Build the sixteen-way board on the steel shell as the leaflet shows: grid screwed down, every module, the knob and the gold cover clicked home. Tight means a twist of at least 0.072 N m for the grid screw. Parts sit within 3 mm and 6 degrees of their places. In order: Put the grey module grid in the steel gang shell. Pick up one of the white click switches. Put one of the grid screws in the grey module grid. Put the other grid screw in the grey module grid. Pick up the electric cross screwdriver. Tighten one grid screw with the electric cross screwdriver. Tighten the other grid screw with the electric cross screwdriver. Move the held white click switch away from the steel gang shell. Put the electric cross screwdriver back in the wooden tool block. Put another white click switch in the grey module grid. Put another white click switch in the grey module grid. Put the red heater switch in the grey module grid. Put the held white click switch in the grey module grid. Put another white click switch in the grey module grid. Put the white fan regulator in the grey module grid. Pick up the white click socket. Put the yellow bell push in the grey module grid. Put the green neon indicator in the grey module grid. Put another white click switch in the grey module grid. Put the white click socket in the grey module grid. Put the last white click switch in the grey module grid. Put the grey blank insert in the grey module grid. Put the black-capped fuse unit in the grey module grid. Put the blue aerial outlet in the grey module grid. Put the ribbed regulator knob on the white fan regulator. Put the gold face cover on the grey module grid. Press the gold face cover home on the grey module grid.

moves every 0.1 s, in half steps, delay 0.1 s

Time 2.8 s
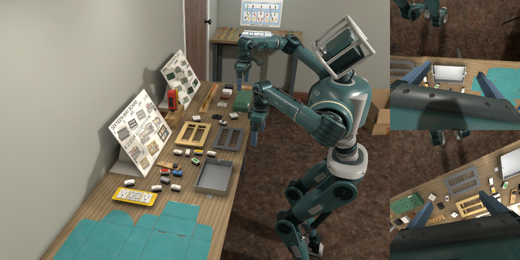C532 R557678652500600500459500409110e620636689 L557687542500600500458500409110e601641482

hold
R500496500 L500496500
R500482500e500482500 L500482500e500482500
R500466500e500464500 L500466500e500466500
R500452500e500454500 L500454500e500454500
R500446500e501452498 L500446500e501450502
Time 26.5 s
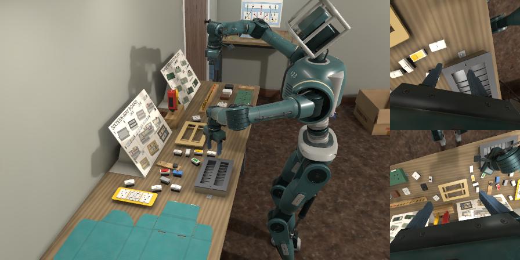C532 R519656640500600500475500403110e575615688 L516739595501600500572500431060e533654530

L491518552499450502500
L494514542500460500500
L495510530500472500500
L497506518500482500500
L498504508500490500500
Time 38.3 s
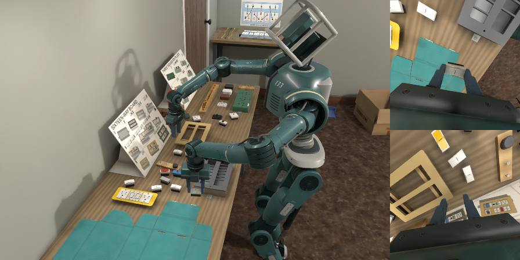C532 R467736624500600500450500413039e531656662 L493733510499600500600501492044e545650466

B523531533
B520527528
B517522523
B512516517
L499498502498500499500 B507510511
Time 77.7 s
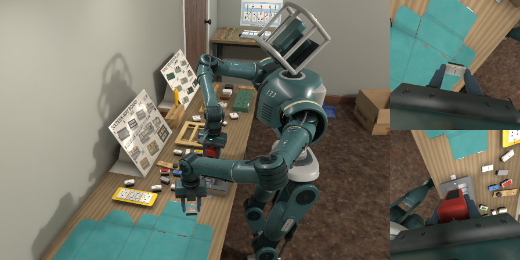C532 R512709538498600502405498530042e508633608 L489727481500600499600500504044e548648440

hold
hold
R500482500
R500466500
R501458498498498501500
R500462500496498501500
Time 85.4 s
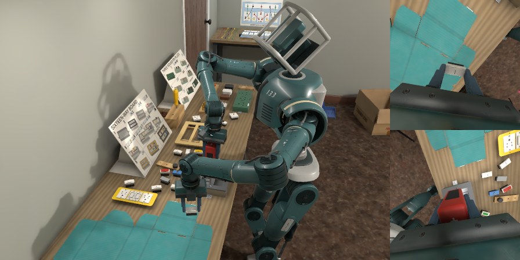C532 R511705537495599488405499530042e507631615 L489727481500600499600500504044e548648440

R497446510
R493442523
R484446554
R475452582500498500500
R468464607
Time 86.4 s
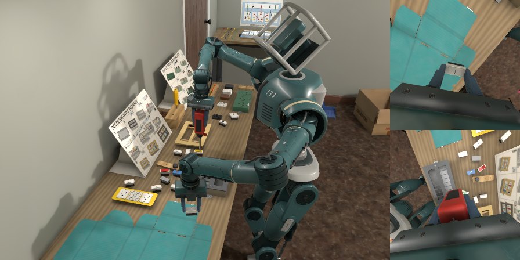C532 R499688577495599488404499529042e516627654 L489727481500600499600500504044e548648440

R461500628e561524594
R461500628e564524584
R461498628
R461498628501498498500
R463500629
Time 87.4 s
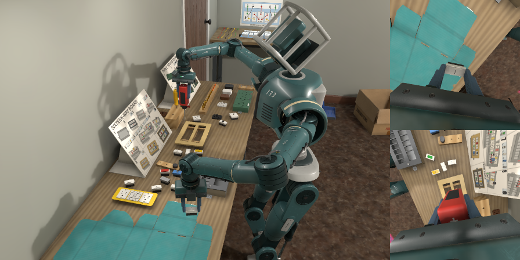C532 R479688645497599487404500526042e546640688 L489727481500600499600500504044e548648440

R462502626
R460504624
R462516620502498501500
R464526610
R471530589
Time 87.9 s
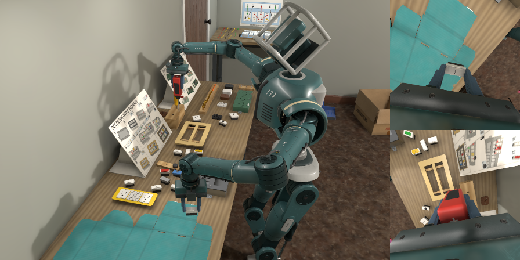C532 R469692681497599486403501525042e545642688 L489727481500600499600500504044e548648440

R476528572
R484518545
R491510524
R493502508
hold
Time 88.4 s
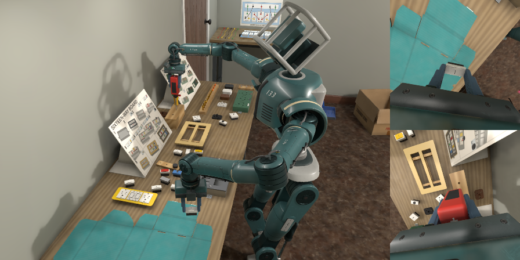C532 R465697693497599487403500525042e541644685 L489727481500600499600500504044e548648440

hold
R501498498
hold
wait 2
R485498487
R472500477
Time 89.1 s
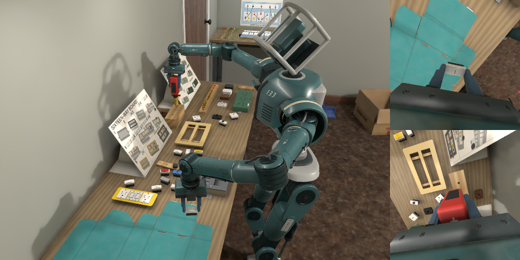C532 R465697692497599487403500526042e541644685 L489727481500600499600500504044e548648440

R472502477501498502500
R483502487
R495502494
R501506498
R500514500
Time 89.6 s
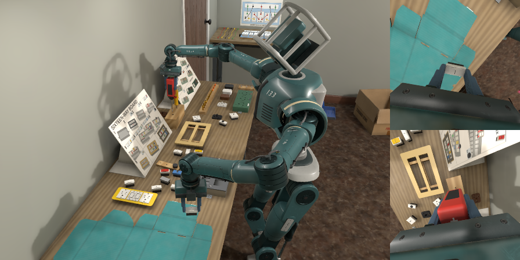C532 R460698688496599487403499525042e536644682 L489727481500600499600500504044e548648440

R500520500
R500516500
R500510500
hold
hold
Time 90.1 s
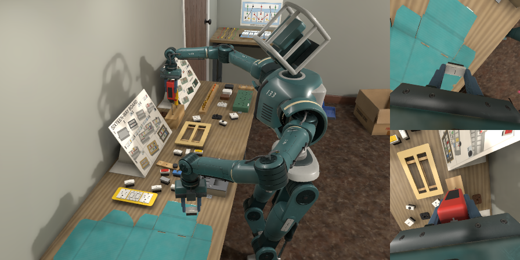C532 R460703688496599487403499525042e536646683 L489727481500600499600500504044e548648440

hold
R502516499
R502534499
R501544498e496508499
R500556500
R499570502
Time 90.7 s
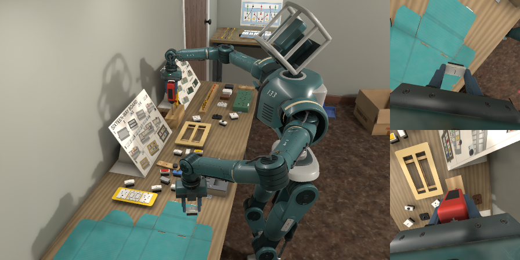C532 R461705688495599488403498525042e536646682 L490726481499600499600501504044e548647440

R497572503
R501522498
R501500496
R501500498
hold
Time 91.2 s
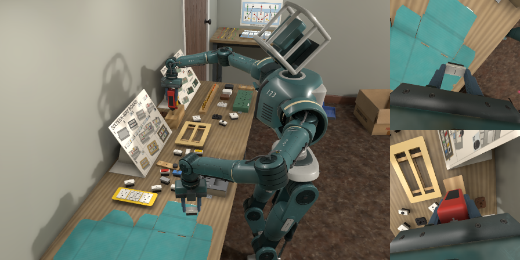C532 R461716688496599488403499525042e536650682 L490727481500600499600500504044e548648440

hold
hold
hold
hold
R499498498498500499518
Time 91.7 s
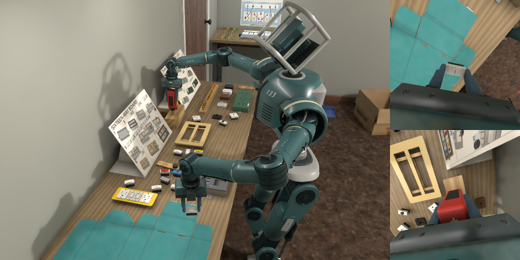C532 R461716688496599488403499525042e536650682 L489727481500600499600500504044e548648440

hold
hold
R501502502
hold
hold
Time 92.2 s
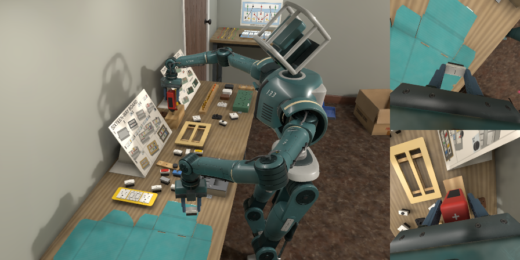C532 R460716688496599487403500525060e535650682 L489727481500600499600500504044e548648440

R502488501
R502470501
R500448500
R500432500
R501424498
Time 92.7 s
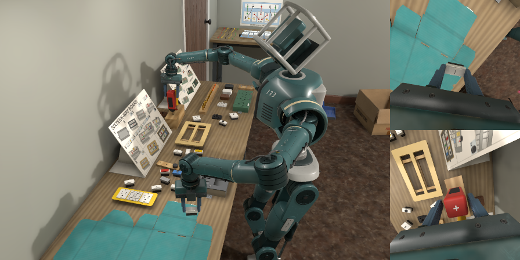C532 R460706688496599487403499525060e536646683 L489727481500600499600500504044e548648440

R501424496
R501434482
R505448457502502499500
R509466428
R516484400502504499500
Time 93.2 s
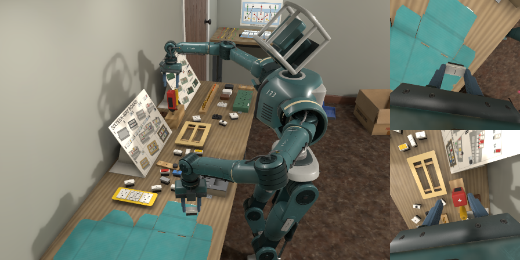C532 R462691679496599488403499525060e538641683 L489727481500600499600500504044e548648440

R518496384502504499500e508486502
R519498374504504499500
R520500372
R518502372502502499500
R517518382503504497500
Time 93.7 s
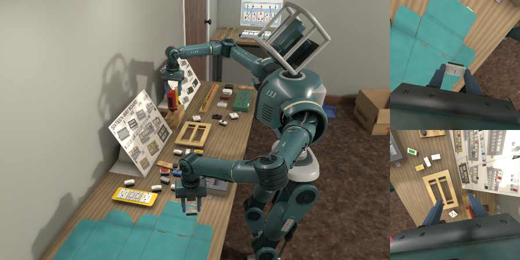C532 R466690650496600492404499528060e538638683 L489727481500600499600500504044e548648440

R514542398503504497500
R513570416502504499500
R512596433502504499500e466518473
R511610445502502499500
R509616448504502499500
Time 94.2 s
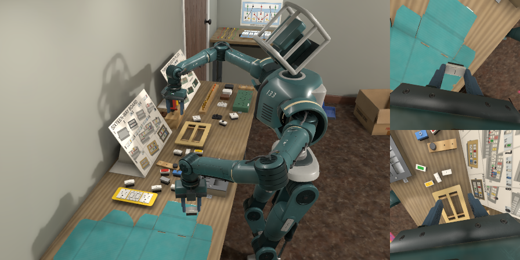C532 R470710625498600496405500532060e527641674 L489726481500600499600500504044e548648440

R509614450504502499500
R506610454502504499500
R506598458502504499500
R506580466
R504556474502500501500
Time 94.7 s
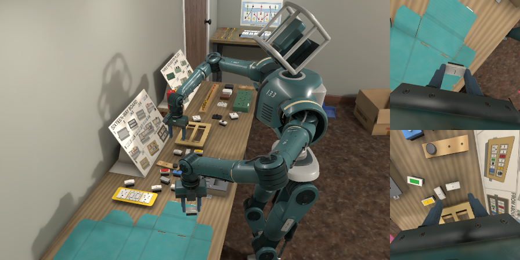C532 R472735614500600499406501535060e520651666 L489727481500600499600500504044e548648440

R503536484
R502516492
R501506498
hold
hold
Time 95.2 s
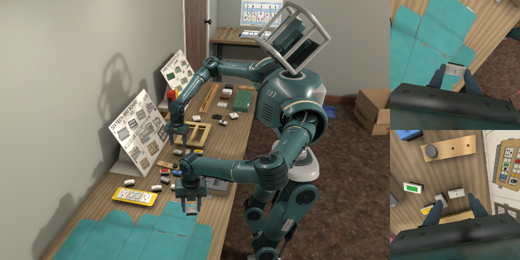C532 R472742611500600500406500534060e517656662 L489727481500600499600500504044e548648440

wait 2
R497516503500502500500
R494534505
R497542503e492516485
R498540501
R498528499
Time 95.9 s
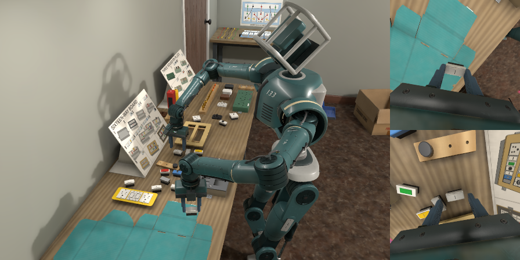C532 R471749612500600500406500535060e516659660 L489727481500600499600500504044e548648440

R500518500
R500510500
hold
R502510501500500500470
hold
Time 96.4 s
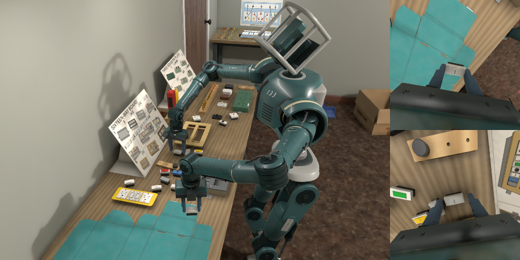C532 R471751612500600499406501535059e516660659 L489727481500600499600500504044e548648440

R504508501
hold
hold
hold
hold
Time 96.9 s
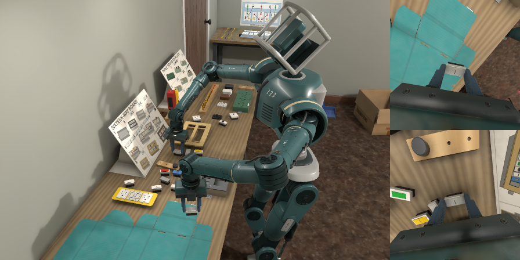C532 R471752612500600499406500535044e516660659 L489727481500600499600500504044e548648440

hold
R500484500
R500464500
R501448496
R507442490
R519440472500498500500
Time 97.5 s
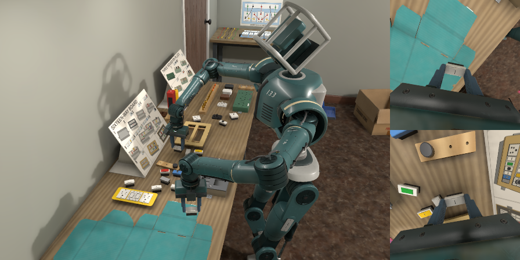C532 R472743611500600500406500535044e517655662 L489727481500600499600500504044e548648440

R535442452500496500500
R552452432
R560460418501496498500
R567474410501494498500e477482458
R570486406e474490448
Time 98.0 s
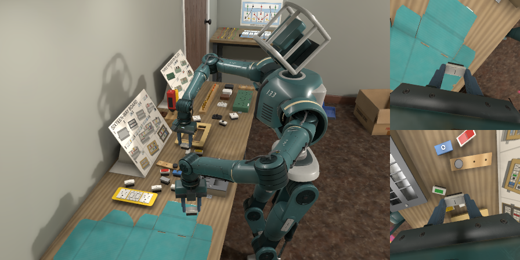C532 R484731595500600500405500532044e515650659 L489727481500600499600500504044e548648440

R573498405500496500500e474498442
R573506405500496500500e473506431
R566516413500496500500e475514430
R560520420498496499500e481518432
R549522435498496499500e486516442
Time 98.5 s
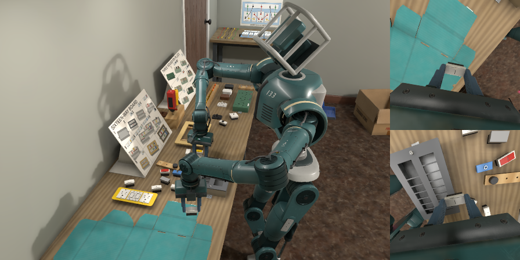C532 R504733569500600500404500528044e507651638 L489726481500600499600500504044e548648440

R538520451
R525514466500498500500
R517508480
hold
hold
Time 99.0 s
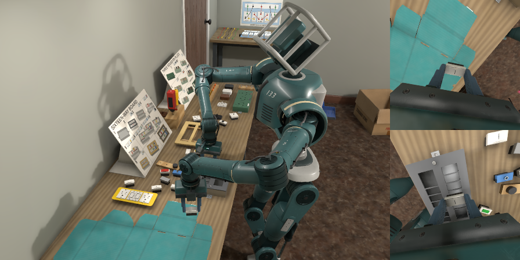C532 R510736561500600500404500527044e506654630 L489727481500600499600500504044e548648440

hold
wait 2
R496504501500498500500
R493508504
R495514503498498499500
R499518502
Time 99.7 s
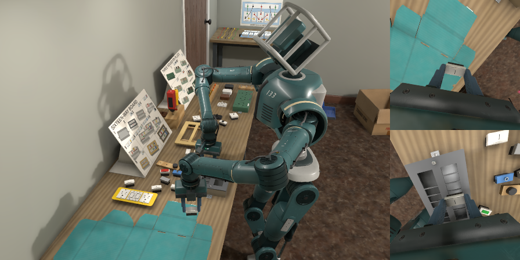C532 R509737561500600500403500526044e506655631 L489727481500600499600500504044e548648440

R501522502
R500524500
R500518500
R500510500
hold
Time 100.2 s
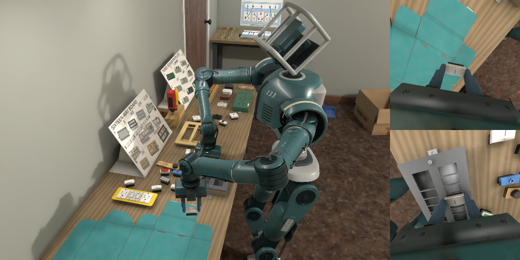C532 R509742561500600499403501525044e506658630 L489727481500600499600500504044e548648440

R500502500502500501500
R500500500
hold
R500500500
R499512502
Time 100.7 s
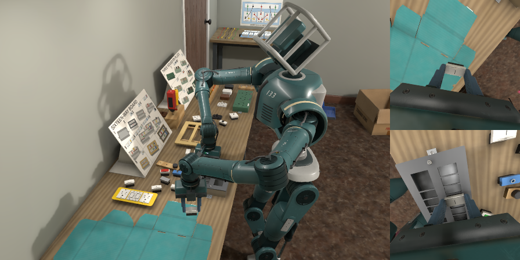C532 R509743561500600500403500525044e506658630 L489727481500600499600500504044e548648440

R499524502
R499532502
R501534502
R499534502
R501532502
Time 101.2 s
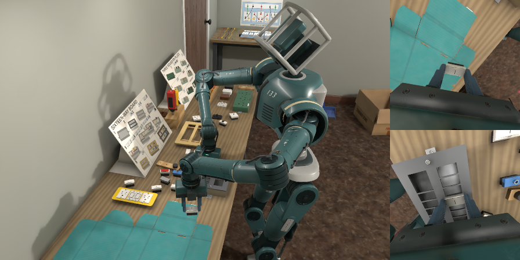C532 R509745561500600499403500525044e506659629 L490726481499600499600501504044e548648440

R501518502
R501504502
R501500502
hold
hold
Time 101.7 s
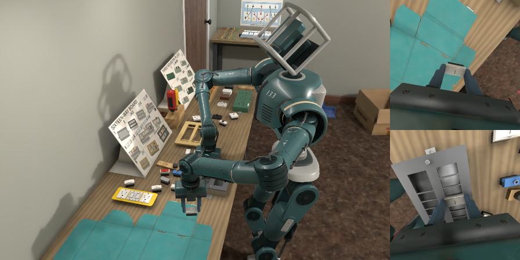C532 R509745561500600499403500525044e506659630 L489727481500600499600500504044e548648440

hold
hold
R499498502
R499496502
hold
hold
hold
R500500500500500500500
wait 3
R500500500500500500510
R500500500500500500509
hold
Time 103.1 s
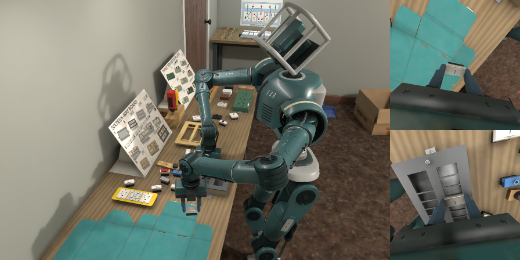C532 R509745561500600499403500525048e506659629 L489727481500600499600500504044e548648440

hold
R500494500
R499476502
R499460504500502500500
R495452509501508498500
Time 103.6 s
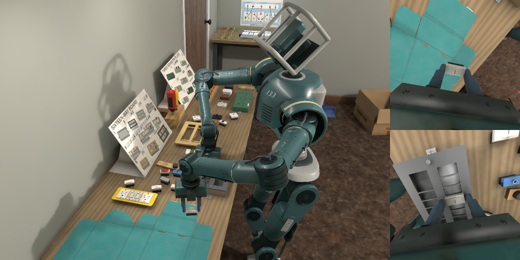C532 R509742561499600499403500525053e506657631 L489727481500600499600500504044e548648440

R491460522501518498520
R478476544500536500500
R470496564500552500500
R462508576500562500500
R461514580500566500500
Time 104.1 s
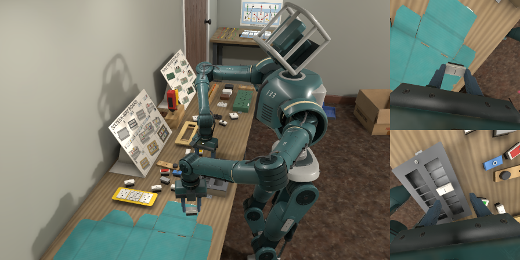C532 R505735570500600499413500549072e508653640 L489727481500600499600500504044e548648440

R460516584500568500500
R460516584502568501500e527502563
R460516584502568501500e526500552
R459514581500568500500
R461514580500566500500
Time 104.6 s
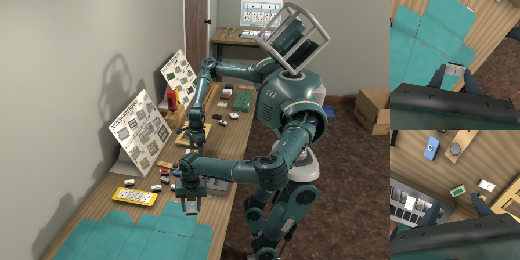C532 R494739592500600500458500591073e515654658 L489727481500600499600500504044e548648440

R465514573500560500500
R471512562502552501500
R478508546502538501500
R485504529500524500500
R492502514500512500500
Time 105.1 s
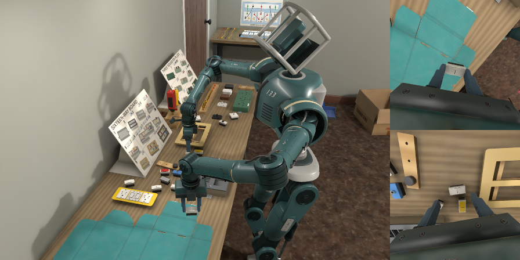C532 R485742610500600500510500599073e522656668 L489727481500600499600500504044e548648440

hold
R499500502
R500500500
hold
hold
R499516498500500500486
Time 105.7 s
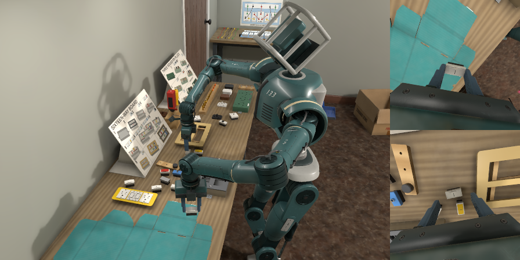C532 R485743612500600500514500599073e522656669 L489727481500600499600500504044e548648440

R499534496
R499542498
R500538500
R501528498
R500516500
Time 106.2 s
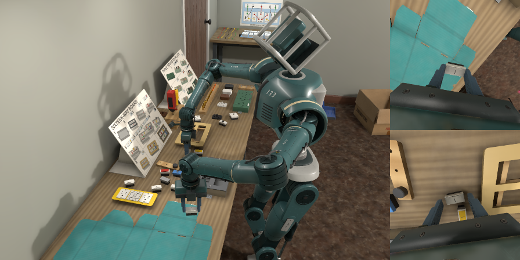C532 R484751611500600500514500599059e521660666 L489727481500600499600500504044e548648440

R500508500
Re498494499
hold
R498498499500500500471
hold
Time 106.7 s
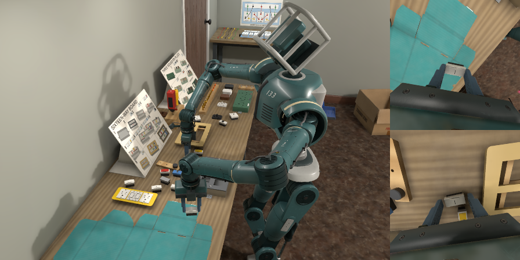C532 R484752611500600500514500599054e520661665 L489727481500600499600500504044e548648440

hold
hold
hold
hold
R500480500
R501460498500498500500
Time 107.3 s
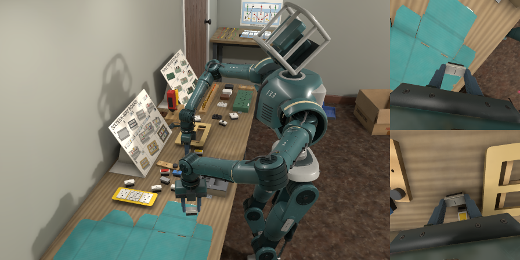C532 R484751611500600500514500599044e520660666 L489727481500600499600500504044e548648440

R502444492500494500500
R508438481500488500500
R515440458500472500500
R524446436500454500500
R529454417500442500500
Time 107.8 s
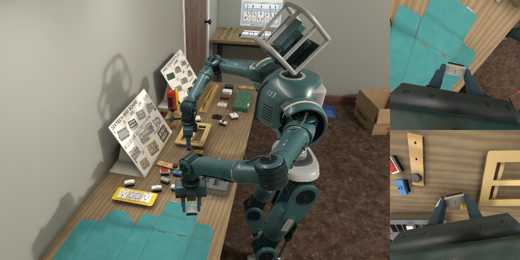C532 R487737605499600500498500600044e520654667 L489727481500600499600500504044e548648440

R533464405501434498500e462480440
R537478398501432498500e461488430
R538488395500430500500e462496419
R538500396498430499500e467502417
R538506396498432499500
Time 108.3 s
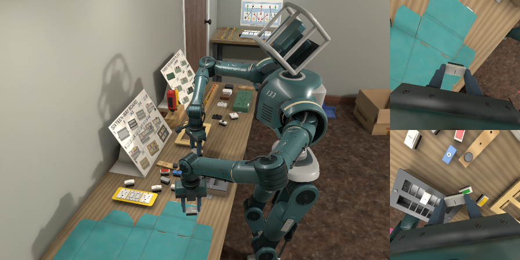C532 R497730576500600500435500576044e509651645 L489727481500600499600500504044e548648440

R536516400500434500500
R535520406500438500500
R530522423498448499500
R522520440498458499500
R514514460500472500500
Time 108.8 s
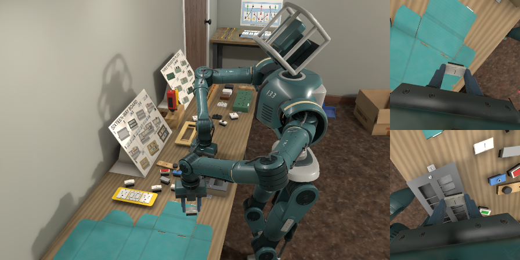C532 R505735555500600500407500536044e505655627 L489727481500600499600500504044e548648440

R509508476500484500500
R503502490
hold
R500500500
R500500500500500500500
hold
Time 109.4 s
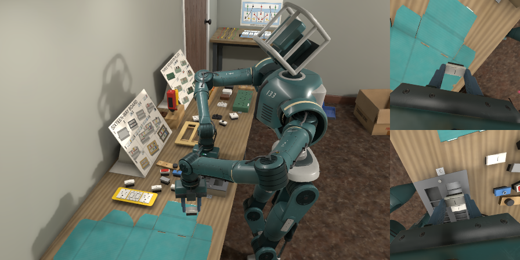C532 R506736550500600500403500525044e505656621 L489727481500600499600500504044e548648440

hold
R500512500498500499500
R499524502
R499530502
R498524499
R500516500
